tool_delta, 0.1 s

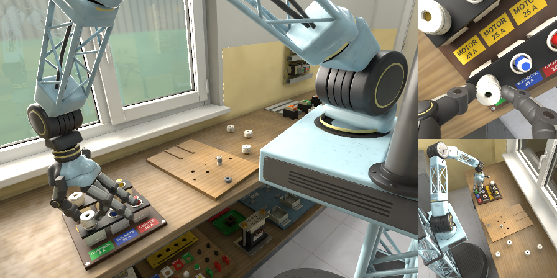R -354 450 537, 0 100 0, 100 0 2, 33, tips 0 -27 174, 30 120 161, 0 29 179, -30 124 157. Camera 544, -2 41 91, 100 5 0

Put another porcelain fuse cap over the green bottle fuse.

R499500500500500520487t500501505i500503497m500487498r500500500
